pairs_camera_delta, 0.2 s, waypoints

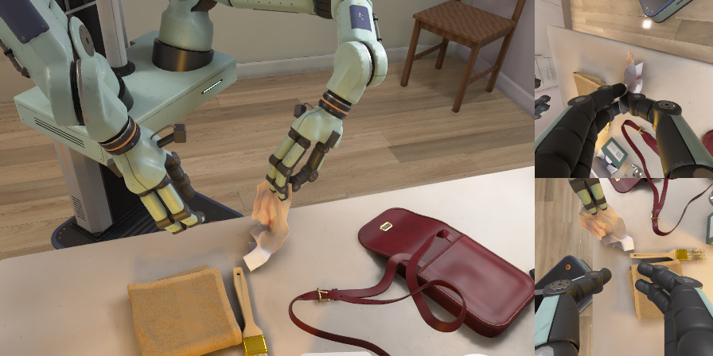R -140 45 868, 40 57 72, 17 72 -67, 40, tips 0 -32 177, 15 31 178, -15 30 178. L 33 19 1005, -50 82 27, 67 17 72, 0, tips 0 6 177, 15 -5 179, -15 -7 178. Camera 790, 4 -76 -64

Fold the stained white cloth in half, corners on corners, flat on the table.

R: position x=+28 y=+6 z=+19 rotation rx=-6.5 ry=-11.1 rz=+0.0 grip=-1 thumb thumb_x=+0 thumb_y=+0 thumb_z=+0 index index_x=+0 index_y=+0 index_z=+0 middle middle_x=+0 middle_y=+0 middle_z=+0 | L: position x=+49 y=+25 z=+34 rotation rx=-4.3 ry=-4.1 rz=+3.2 thumb thumb_x=+0 thumb_y=-22 thumb_z=-12 index index_x=+0 index_y=+20 index_z=-9 middle middle_x=+0 middle_y=+17 middle_z=-8
